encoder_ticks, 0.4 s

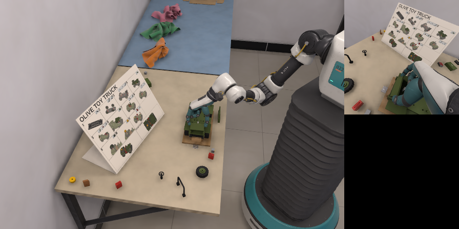R joints 18 18 113 2 -89 56, 520 -338 889, 24 24 -94, 68 -73 -1, 40, tips 15 7 124, 15 79 125, 6 45 63, -10 43 56, -22 42 51. Torso joints 310. Base. Camera 1174 362 1877, -43 -58 -70, -80 60 -1
2249,2252,3329,2071,1038,2684,40,15,7,124,15,79,125,6,45,63,-10,43,56,-22,42,51,310,0,0,2048

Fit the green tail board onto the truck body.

2352,2128,3218,1862,953,2518,25,15,29,123,17,59,122,6,44,63,-10,43,56,-21,41,52,310,0,0,2048
